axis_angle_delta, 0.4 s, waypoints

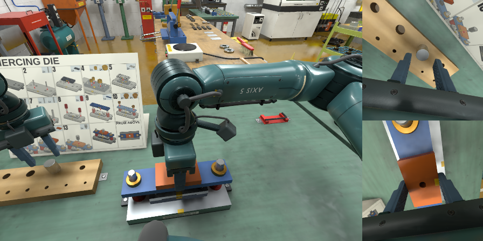R 317 -33 108, 0 0 -100, -100 0 0, 56. L 420 296 91, 1 1 -100, 49 -87 0, 42. Base. Head -8 40. Camera 114 -12 426, 76 -11 -64, -14 -99 0

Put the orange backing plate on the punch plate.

right position: 0.0 0.0 1.0; rotation: 0.42 -0.20 -0.88 0.2; gripper: 7.1
left position: 0.0 0.1 -0.6; rotation: 0.28 -0.96 -0.10 0.6
base: 0.0 0.0 0.0
head: 0.1 0.0
